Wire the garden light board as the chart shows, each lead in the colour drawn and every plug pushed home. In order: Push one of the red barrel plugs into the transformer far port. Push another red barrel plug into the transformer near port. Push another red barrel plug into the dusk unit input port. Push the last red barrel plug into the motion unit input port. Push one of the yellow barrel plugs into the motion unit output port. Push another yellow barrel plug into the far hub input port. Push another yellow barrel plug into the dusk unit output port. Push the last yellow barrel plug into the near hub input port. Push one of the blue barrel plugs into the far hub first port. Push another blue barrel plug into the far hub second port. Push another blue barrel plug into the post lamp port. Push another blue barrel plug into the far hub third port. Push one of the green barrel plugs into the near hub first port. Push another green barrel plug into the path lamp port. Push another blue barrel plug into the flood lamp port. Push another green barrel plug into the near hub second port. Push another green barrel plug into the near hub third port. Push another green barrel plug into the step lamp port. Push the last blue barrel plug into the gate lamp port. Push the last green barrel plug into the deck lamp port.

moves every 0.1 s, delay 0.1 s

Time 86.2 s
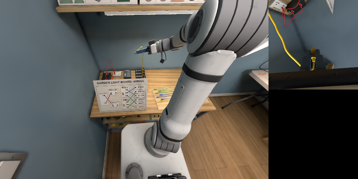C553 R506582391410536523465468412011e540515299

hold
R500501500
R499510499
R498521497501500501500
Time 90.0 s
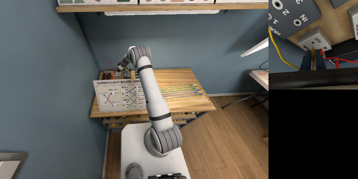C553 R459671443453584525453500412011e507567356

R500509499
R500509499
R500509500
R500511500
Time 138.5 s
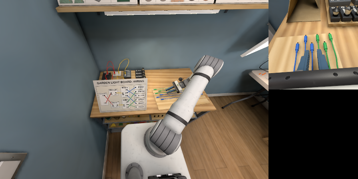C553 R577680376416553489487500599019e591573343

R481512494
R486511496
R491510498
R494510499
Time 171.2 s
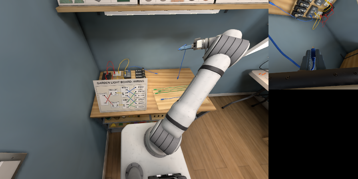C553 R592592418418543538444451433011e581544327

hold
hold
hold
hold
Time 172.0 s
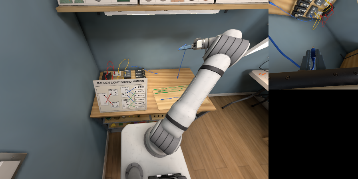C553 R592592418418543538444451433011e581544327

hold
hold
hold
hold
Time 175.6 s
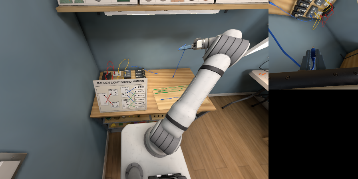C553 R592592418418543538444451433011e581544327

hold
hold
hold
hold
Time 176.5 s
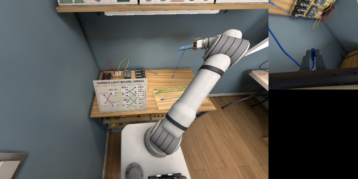C553 R592592418418543538444451433011e581544327

R480522499503498495500
R469531499503498493500
R463535500503498491500
R457535502503498491500
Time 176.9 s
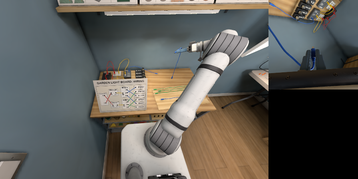C553 R584600418420546537442456431011e578541327

R453534503503499491500
R448534505503500491500
R445534506503500491500
R443535506502499491500
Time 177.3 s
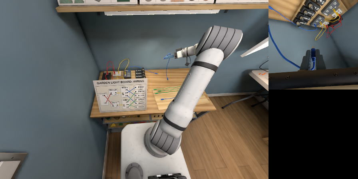C553 R566614419425554538439467428011e568537328

R442535507502499491500
R442535508502500490500
R442535509502500490500
R443535510501500490500
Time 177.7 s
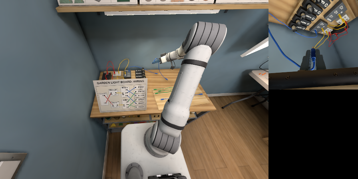C553 R542628423433563539436477427011e556535331

R443535512501500490500
R444535516500500490500
R444534518500500490500
R445534520499500490500
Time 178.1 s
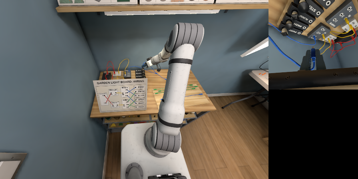C553 R520643428442571539434487427011e543538338

R447533521499500490500
R453530520499501491500
R461526517500501492500
R470524513500500493500
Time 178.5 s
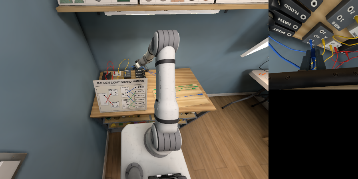C553 R499656436452579538432494427011e530546346

R477524510499500494500
R484524507498500495500
R489521505
R495513502499500498500
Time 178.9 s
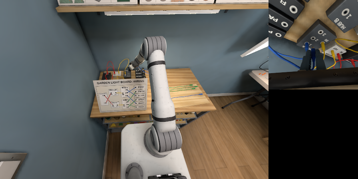C553 R488668441460584536432499427011e521556352

hold
hold
hold
hold
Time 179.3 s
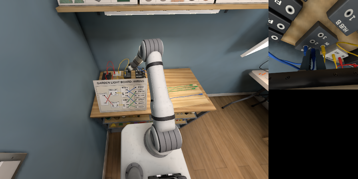C553 R487670442461585536432500427011e520557353

hold
hold
hold
hold
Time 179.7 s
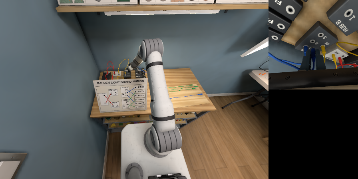C553 R487670442461585536432500427011e520557353

hold
hold
hold
hold
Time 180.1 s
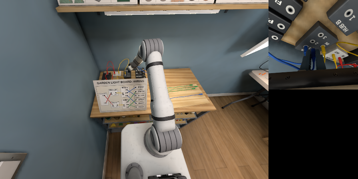C553 R487670442461585536432500427011e520557353

hold
hold
hold
R500503500
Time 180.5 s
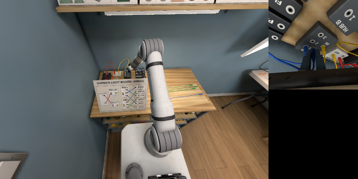C553 R487670442461585536432500427011e520557353

R500507500
R501509500
R501509500
R500509499
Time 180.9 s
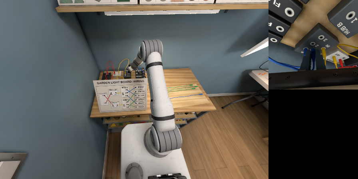C553 R488672442461585536432500427011e520558354

R500509499
R500510500
R500511499
R501513499
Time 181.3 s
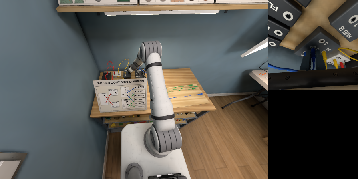C553 R487675442461585536432500427011e520560356

R501515499
R500515500
R500510500
R500506500
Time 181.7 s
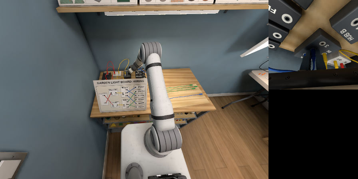C553 R487677442460584537432500427011e520562357

R500503499
R500502499
hold
hold
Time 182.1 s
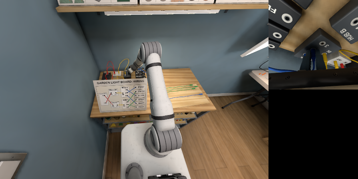C553 R487677442461585536432500427011e520562356

R500501500500500500510
R501498499500500500508
R505487496
R511473492
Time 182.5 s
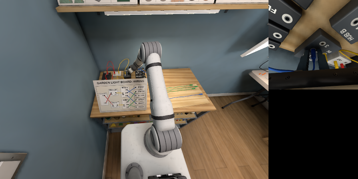C553 R488677441461584536432500427020e520561356

R521462488496497495500
R531459488492494489500
R541464491488491482500
R549471493484490477500
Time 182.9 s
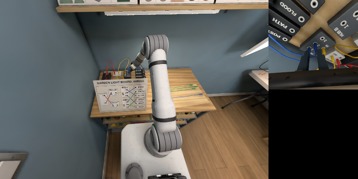C553 R497662437467590529436501423019e524552350

R553481494482489473500
R555489495483489472500
R556498495484490471500
R556505496485490470500
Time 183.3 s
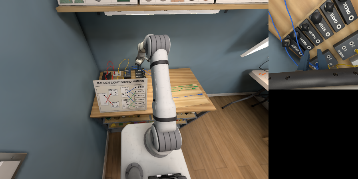C553 R517655434498600504449502414019e526552350

R555512496486490469500
R555517497487489469500
R555524498488489469500
R554530500488490469500
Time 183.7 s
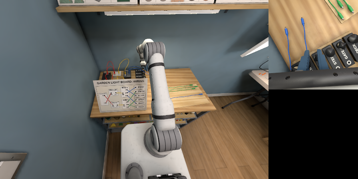C553 R542661433543589486465502406019e524566359

R548536501490492472500
R540537502492493476500
R529532502495495483500
R519525502497497488500
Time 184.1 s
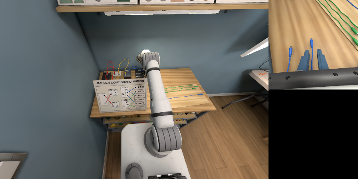C553 R557673433568571482474500403019e524580365

R510514502
R504506501500499497500
hold
hold
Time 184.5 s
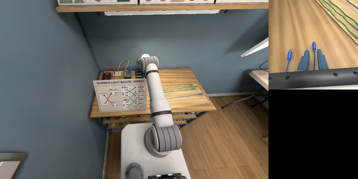C553 R561679434574565482476500403019e524589367

hold
R509508497499499500500
R518515494
R522519493499498500500
R518516495
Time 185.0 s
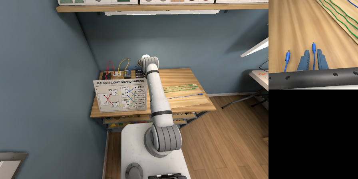C553 R564681433574564482477500403019e526590368

R513513496
R509511497
R506510498
R504510498
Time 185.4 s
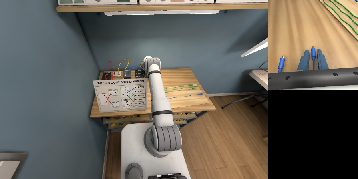C553 R570687431575564483478499402019e529592368

R503506499
hold
hold
R501502500500500500481
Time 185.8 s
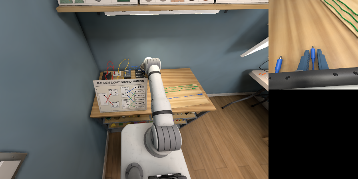C553 R571689431575564483478499402019e529593369

hold
hold
hold
hold
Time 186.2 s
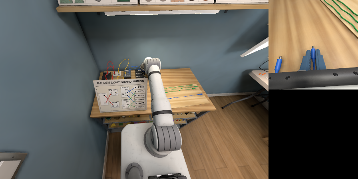C553 R571689430575564483478499402011e529593369

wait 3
R499487500502500506500
R497472499503501513500
R493454498506503522500
R488449496509505529500
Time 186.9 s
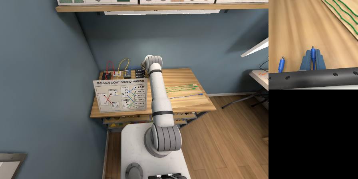C553 R570685430570570484478500402011e531585366

R484448497511506532500
R482451496511507532500
R480456495511508532500
R479458495512508532500
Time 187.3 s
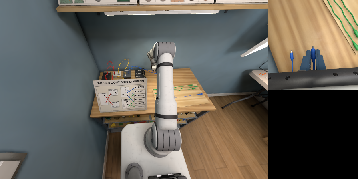C553 R564663429530595494469504405011e541555353

R477460495513508532500
R475461496513509532500
R471462498513509532500
R467463500513510531500
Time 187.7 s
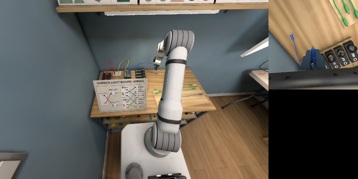C553 R556649427493599509457505410011e546544343

R457466505513511529500
R447473511512511526500
R441489519510510519500
R442508525507509513500
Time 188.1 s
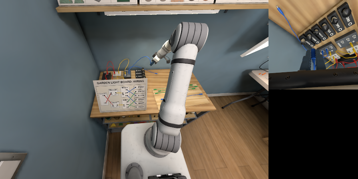C553 R539636429460587530443501418011e547536335

R450528530505506507500
R462541533503504504500
R472551534
R478554533
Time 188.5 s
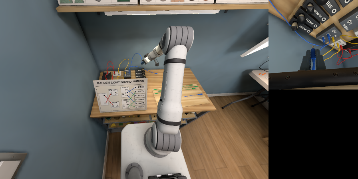C553 R520644440453579540435500424011e540543343

R481552530
R481546526
R484535520
R488525514
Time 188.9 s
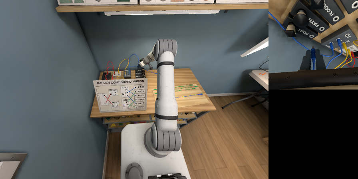C553 R513664453453578540435500424011e537560356

R493513507
hold
hold
hold
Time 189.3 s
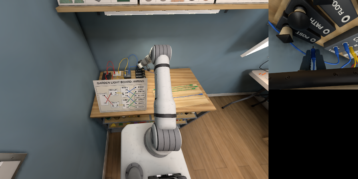C553 R509671457453578541435500424011e535567360

R500504499
R499508499
R499511499
R499510500
